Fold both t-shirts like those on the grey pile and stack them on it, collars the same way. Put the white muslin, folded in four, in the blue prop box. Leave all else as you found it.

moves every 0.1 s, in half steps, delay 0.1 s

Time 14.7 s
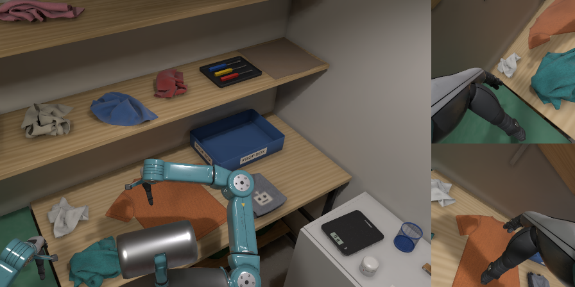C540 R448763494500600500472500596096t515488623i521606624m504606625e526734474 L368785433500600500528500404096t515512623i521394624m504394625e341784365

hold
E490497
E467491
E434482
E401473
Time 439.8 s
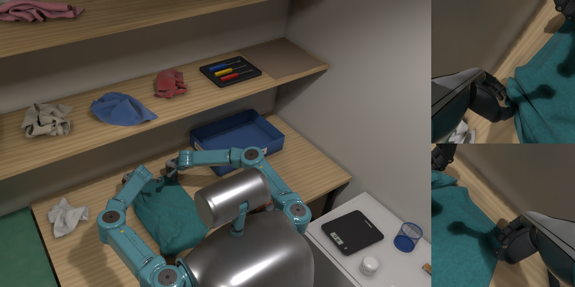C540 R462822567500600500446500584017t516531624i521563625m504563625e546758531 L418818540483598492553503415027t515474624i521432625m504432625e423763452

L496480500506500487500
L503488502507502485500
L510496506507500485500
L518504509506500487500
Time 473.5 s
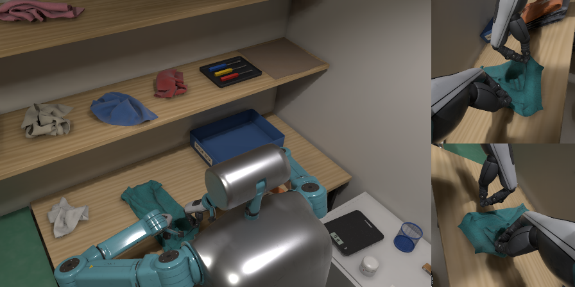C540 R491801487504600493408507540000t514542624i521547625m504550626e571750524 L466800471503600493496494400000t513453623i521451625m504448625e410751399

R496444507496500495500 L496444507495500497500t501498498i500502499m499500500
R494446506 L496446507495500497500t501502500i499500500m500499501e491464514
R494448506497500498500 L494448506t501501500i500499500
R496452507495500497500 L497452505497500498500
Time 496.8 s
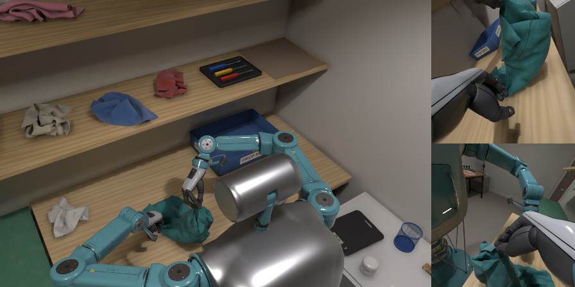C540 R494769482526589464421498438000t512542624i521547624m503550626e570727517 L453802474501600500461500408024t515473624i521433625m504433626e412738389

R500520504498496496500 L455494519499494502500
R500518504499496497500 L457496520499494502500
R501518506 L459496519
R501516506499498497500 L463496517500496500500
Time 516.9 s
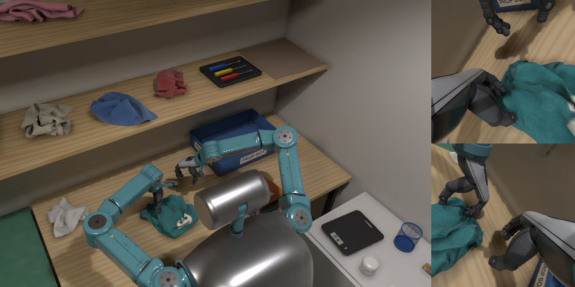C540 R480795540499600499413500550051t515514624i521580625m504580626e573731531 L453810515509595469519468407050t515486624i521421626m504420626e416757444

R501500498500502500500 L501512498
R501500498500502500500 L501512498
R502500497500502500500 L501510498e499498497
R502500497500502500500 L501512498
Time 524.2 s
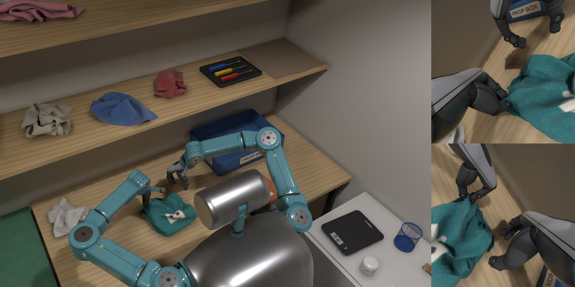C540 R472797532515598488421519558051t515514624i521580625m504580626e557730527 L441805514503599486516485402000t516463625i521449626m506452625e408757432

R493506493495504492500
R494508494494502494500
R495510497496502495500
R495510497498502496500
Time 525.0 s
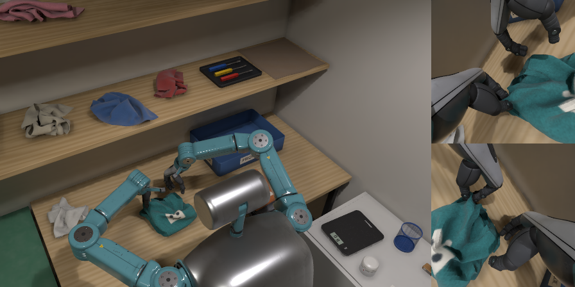C540 R470800529522596482426528561051t515514624i521580625m504580626e550732526 L441805513503599486516485402000t516463625i521449626m506452625e408757432

R498512499 Le500494500
R498512499498502499500
R499510497498502499500
R499512497499502497500 L501502498
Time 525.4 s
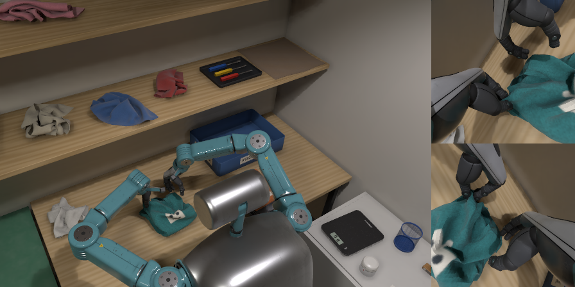C540 R470802529523595480427531561051t515514624i521580625m504580626e548733525 L441805514503599486516486402000t516463625i521449626m506452625e408756432

R500512500499500497500
R500512500499500497500
R500512500
R500510500
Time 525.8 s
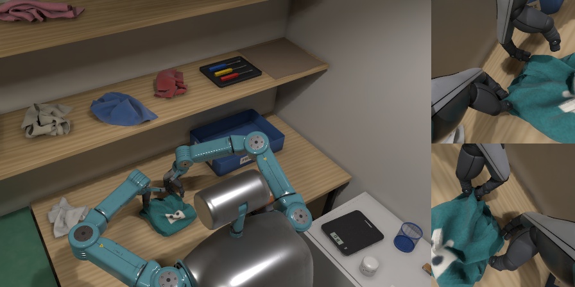C540 R470805529525595479428532562051t515514624i521580625m504580626e547734525 L441805513503599486516485402000t516463625i521449626m506452625e408756432

R500510500
R501512498
R499512497
R501512498
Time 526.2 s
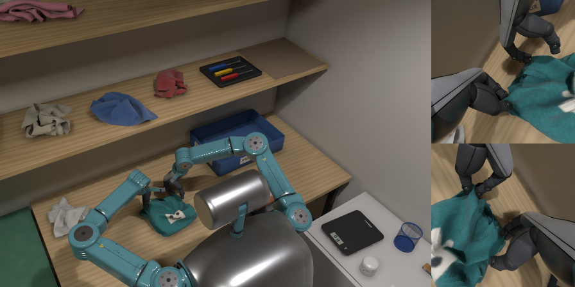C540 R470807529525595479428532562051t515514624i521580625m504580626e546735526 L441805513503599486516485402000t516463625i521449626m506452625e408756432

R500512500
R500512500
R500510500
hold
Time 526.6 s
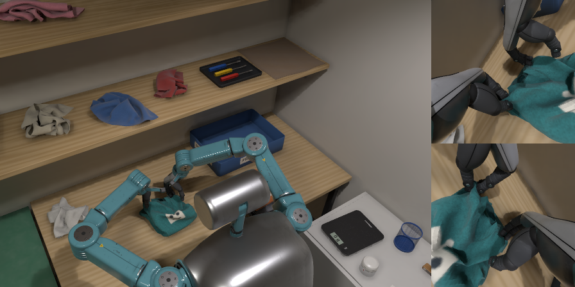C540 R470810528525595479428533562051t515514624i521580625m504580626e546736526 L441805513503599486516485402000t516463625i521449626m506452625e408756432

hold
hold
R500504500
R499508497499500502500
R499510497
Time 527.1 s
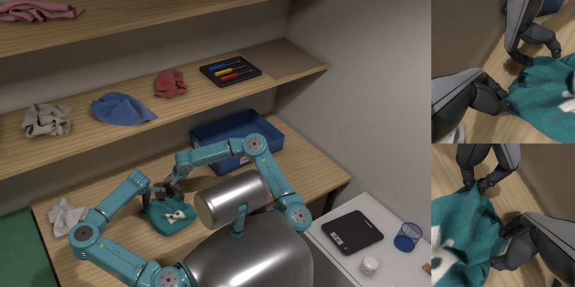C540 R470811528525595479428532562051t515514624i521580625m504580626e546737526 L441805513503599486516485402000t516463625i521449626m506452625e408756432

R499512497
R499512497
R498510496
R498506499
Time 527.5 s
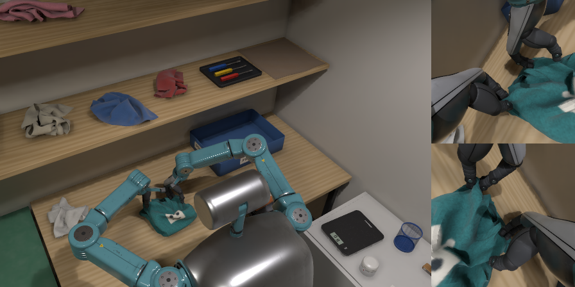C540 R470813528524595479428532562051t515514624i521580625m504580626e546738526 L441805513503599486516485402000t516463625i521449626m506452625e408756432

hold
hold
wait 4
Rt500505501i500495501m500494500
hold
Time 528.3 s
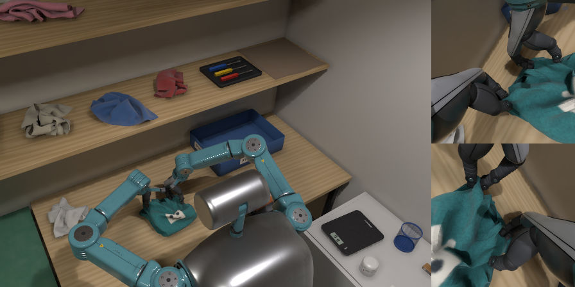C540 R469814528524595479428532562051t515514624i521580625m504580626e546738526 L441805513503599486516485402000t516463625i521449626m506452625e408756432

Rt500505500i500495500m500494499
Rt500505500i500494500m500494500
Rt500504500i500494500m500495500
Rt500504500i500494500m500495500
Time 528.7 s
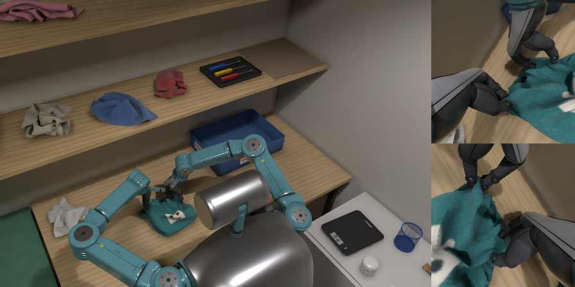C540 R469814528524595479428532562036t515521625i521572626m504572626e546738526 L441805513503599486516485402000t516463625i521449626m506452625e408756432

Rt500505500i500494500m500494500
Rt500505500i500494500m500495500
Rt500505500i500494500m500495500
Rt500505500i500494500m500494500
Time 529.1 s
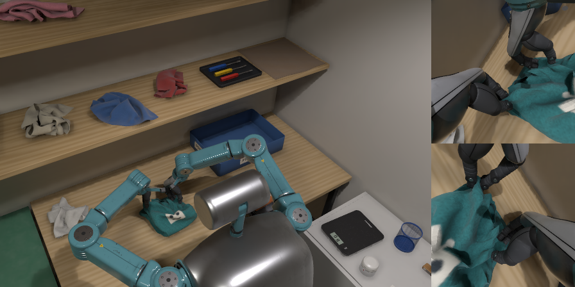C540 R469814528524595479428532562024t515526625i521565626m504565626e546738526 L441805513503599486516485402000t516463625i521449626m506452625e408756432

Rt500505500i500494500m500494500
Rt500505500i500493500m500494500
Rt500505500i500493500m500494500
Rt500506500i500493500m500494500
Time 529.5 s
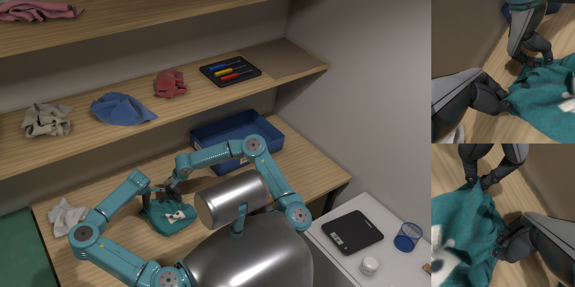C540 R469814528524595479428532562011t515532625i521557626m504558626e546738526 L441805513503599486516485402000t516463625i521449626m506452625e408756432

Rt500506500i500492499m500494500
Rt500506500i500492498m500494500
Rt500506499m500494499
Rt500508499m500495499
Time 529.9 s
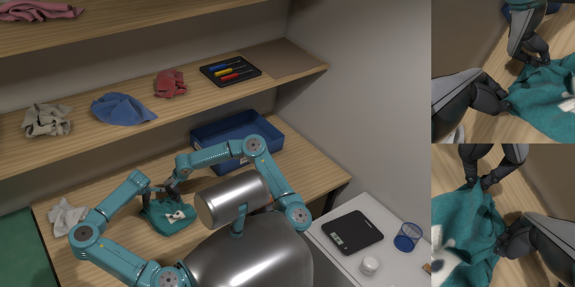C540 R469814528524595479428532562000t515536625i521551626m504551626e546738526 L441805513503599486516485402000t516463625i521449626m506452625e408756432

Rt501510497i499494498m500496498
Rt502523491i498485494m501492496
Rt504535483i497477488m501488493
Rt505539480i497474486m501487492
R500502500
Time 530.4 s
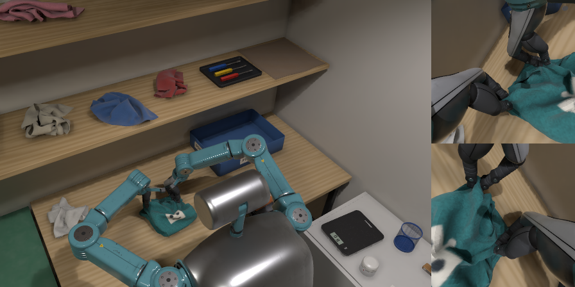C540 R469814528524595479428532562000t515537625i520550626m506549626e546738526 L441805513503599486516485402000t516463625i521449626m506452625e408756432

Ri496475487
hold
hold
R500502500
hold
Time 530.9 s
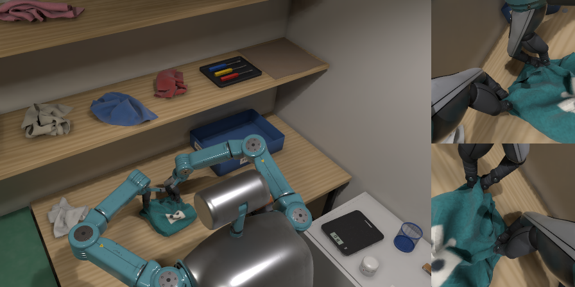C540 R469814528524595479428532562000t516537625i522549625m506549626e545738526 L441805513503599486516485402000t516463625i521449626m506452625e408756432

R500502500
hold
R500502500
hold
R500502500
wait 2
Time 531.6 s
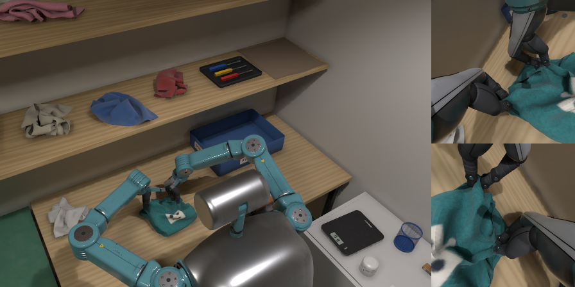C540 R469815528524595479428532562000t516538625i522549625m506549626e545739527 L441805513503599486516485402000t516463625i521449626m506452625e408756432

R500502500
hold
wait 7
R499492502501500503500 L500498500
R501484503501498506500 L501496498
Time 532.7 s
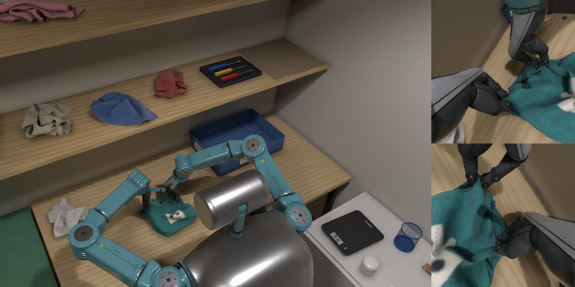C540 R469815528524595479428532562000t516538625i522549625m506549626e545739527 L441805513503599486516485402000t516463625i521449626m506452625e408756432

R501480506503498507500 L501494498
R503478507505498508500 L504494498
R503476507506496509500 L505492496501500498500
R504472505506494509500e522480499 L506492494
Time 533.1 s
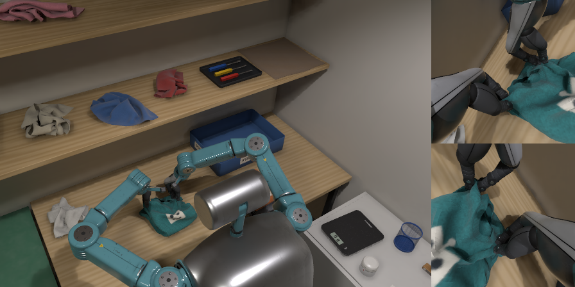C540 R470811529520596481426527561000t516538625i522549625m506549626e548737527 L441804513503599486516485402000t516463625i521449626m506452625e408756432

R507472504504492509500e525480502 L506490494503498499500
R508472503504492509500 L507488493503496499500
R510472504504494509500 L511486490504496498500
R511474502504494509500 L510488488506496499500
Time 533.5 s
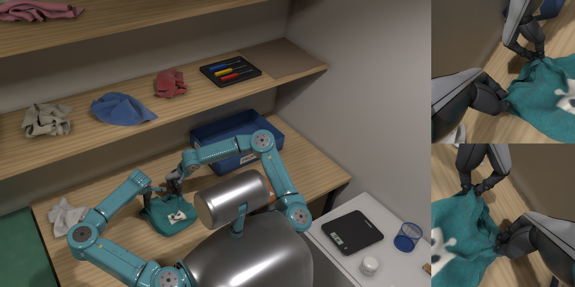C540 R470805530514598486421520558000t516538625i522549625m506549626e554733528 L442802512504599487518487402000t516463625i521449626m506452625e408755431

R508474503504492509500 L509486489
R508476503504492509500 L512486489503498499500
R511480502503494507500 L514488490503498499500
R508482503503496507500 L511490490
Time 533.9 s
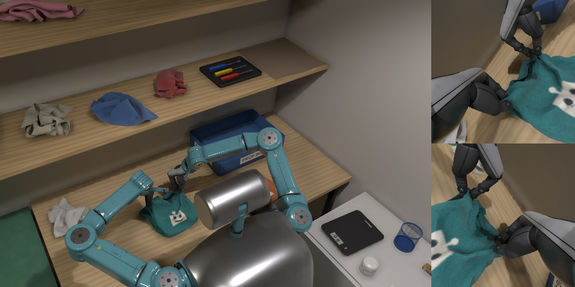C540 R472800530508599489417513554000t516538625i522549625m506549626e560731529 L445799509505599491520490402000t516463625i521448626m506452625e407754429

R504488500 L504494493500498500500
hold
R500502500 L500500500
hold
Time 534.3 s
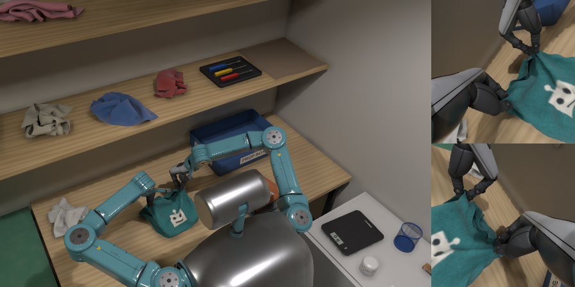C540 R473797531505599491416509553000t516538625i522549625m506549626e563730529 L446797508505599491521490403000t516463625i521448626m506452625e407753428

hold
hold
hold
hold
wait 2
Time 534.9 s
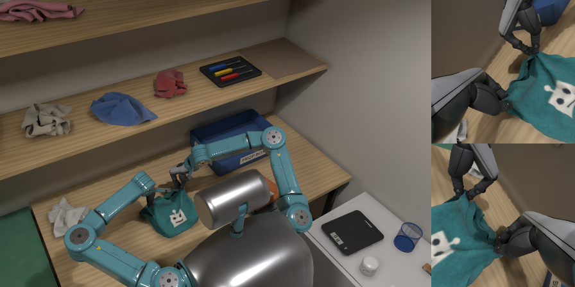C540 R473798531505599491416509553000t516538625i522549625m506549626e563730529 L446797508505599491521490403000t516463625i521448626m506452625e407753428

hold
hold
hold
hold
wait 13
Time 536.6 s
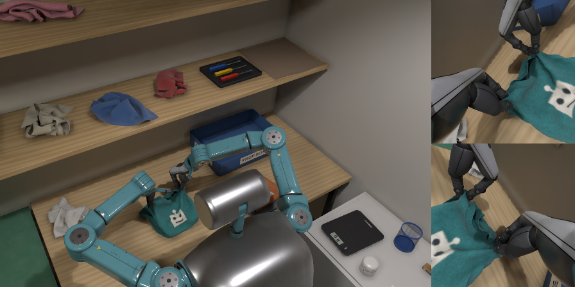C540 R473798531505599491416509553000t516538625i522549625m506549626e563730529 L446797508505599491521490403000t516463625i521448626m506452625e407753428

hold
hold
hold
hold
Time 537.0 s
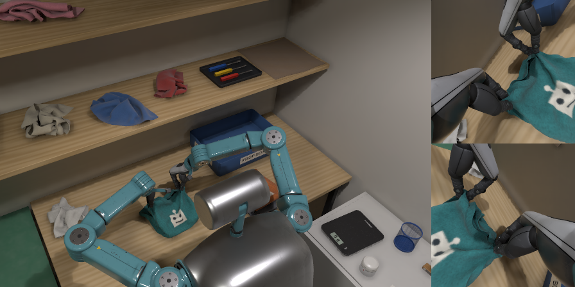C540 R473798531505599491416509553000t516538625i522549625m506549626e563730529 L446797508505599491521490403000t516463625i521448626m506452625e407753428

hold
hold
hold
hold
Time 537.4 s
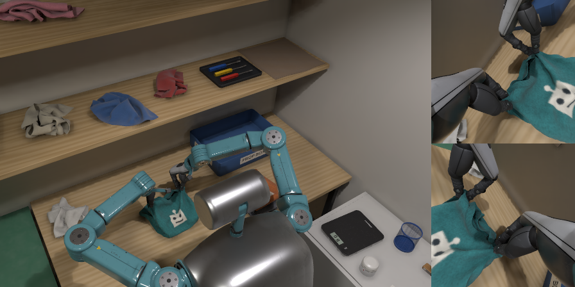C540 R473798531505599491416509553000t516538625i522549625m506549626e563730529 L446797508505599491521490403000t516463625i521448626m506452625e407753428

hold
hold
hold
hold
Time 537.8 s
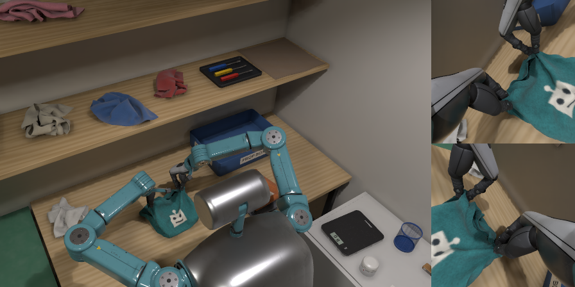C540 R473798531505599491416509553000t516538625i522549625m506549626e563730529 L446797508505599491521490403000t516463625i521448626m506452625e407753428

hold
hold
hold
hold
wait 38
